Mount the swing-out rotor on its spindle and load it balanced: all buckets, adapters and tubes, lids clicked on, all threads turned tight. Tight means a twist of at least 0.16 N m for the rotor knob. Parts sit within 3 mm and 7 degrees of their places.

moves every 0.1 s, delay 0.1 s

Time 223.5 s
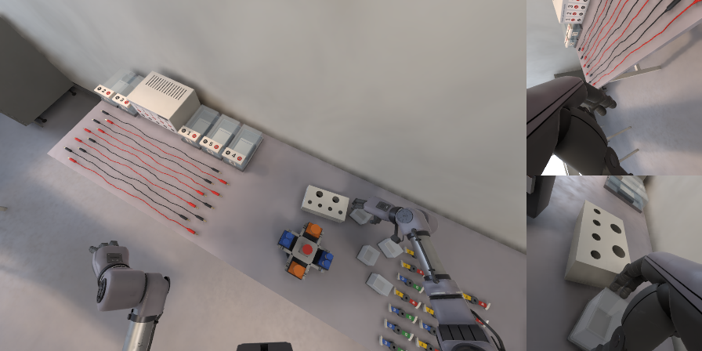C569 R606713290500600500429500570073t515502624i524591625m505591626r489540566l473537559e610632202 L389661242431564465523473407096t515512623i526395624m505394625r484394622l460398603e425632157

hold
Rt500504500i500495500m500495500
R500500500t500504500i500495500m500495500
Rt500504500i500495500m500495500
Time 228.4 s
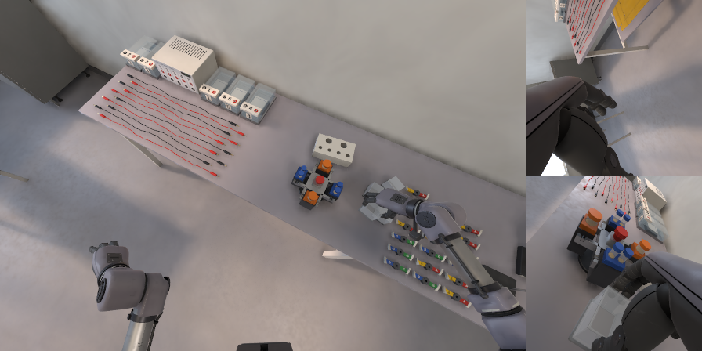C568 R602686296500600499428501570053t515511625i523580625m505580625r488543555l472540551e624614204 L386660246432564464524473407096t515512623i526395624m505394625r484394622l460398603e422631162

R470465539500493500500t504542488m500480495
R462477547500492500500
R456483552500491501500
R457484554500491500500
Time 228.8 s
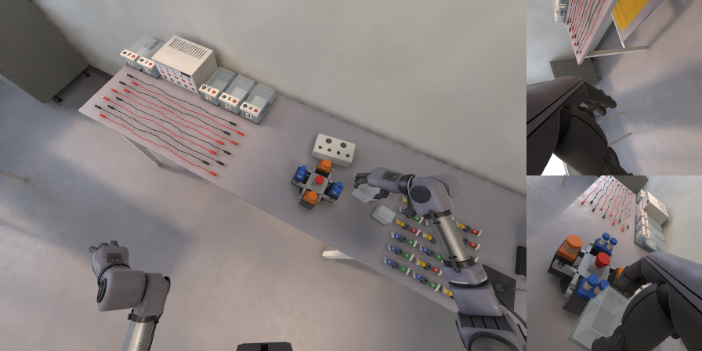C568 R589673313500600500422500562053t515511625i523580625m505580625r488543555l472540551e615624216 L386660246432563464524473407096t515512623i526395624m505394625r484394622l460398603e423631162

R457484555500491500500
R457486553500491500500
R461497548500492500500
R467508541500493500500
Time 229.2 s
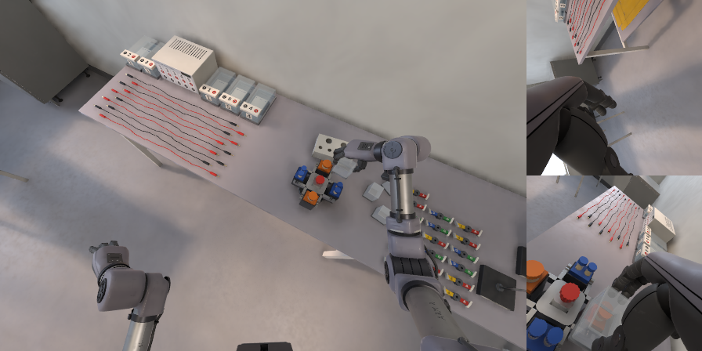C568 R572668335499600499414500551053t515512625i523580625m505580625r488543555l472540551e588636244 L386660246432563464524473407096t515512623i526395624m505394625r484394622l460398603e423631161

R479516525501495500500
R492518509
R500514500
hold
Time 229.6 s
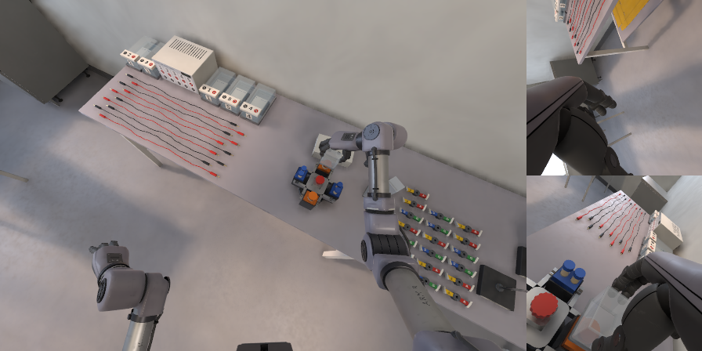C569 R567678338499600500411499546053t515512625i523580625m505580625r488543555l472540551e578638251 L389664239432564464524473407096t515512623i526395624m505394625r484394622l460398603e427635155

hold
hold
hold
R500501500
R500503500
